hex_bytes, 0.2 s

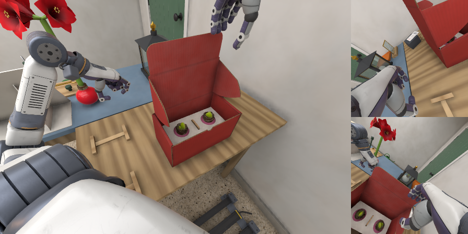R 117 102 349, -7 99 12, -48 -14 87, 59, tips 15 11 125, 21 84 126, 4 86 125, -12 85 122, -27 87 109. L -222 327 402, 0 100 1, -78 1 -62, 25, tips 16 -19 107, 17 -75 107, 6 -43 74, -10 -40 66, -21 -39 59. Base. Head 32 47. Camera 1286, 0 74 68, 100 0 0

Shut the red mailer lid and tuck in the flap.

9269D67DF79A7FE7FE5F48007E58018008218008007F4800800800800800800800800800800800800800BE4800800800800800800800800800800800800800800800800800800800800
